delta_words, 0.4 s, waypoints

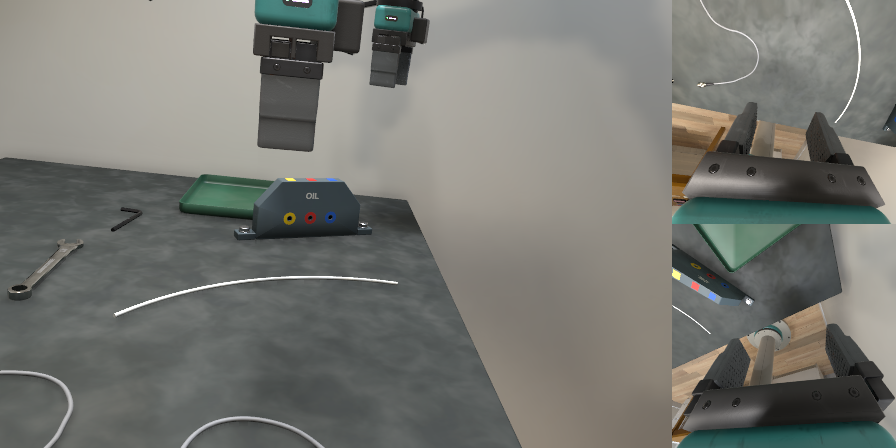R 91 51 987, 0 100 0, 28 0 96, 94. L -31 67 461, 1 100 0, -9 0 100, 62. Camera 1081, 3 29 96, 99 -11 0

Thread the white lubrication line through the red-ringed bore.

R right 0 L left 64 down 69 away 80 ccw 20 close 15
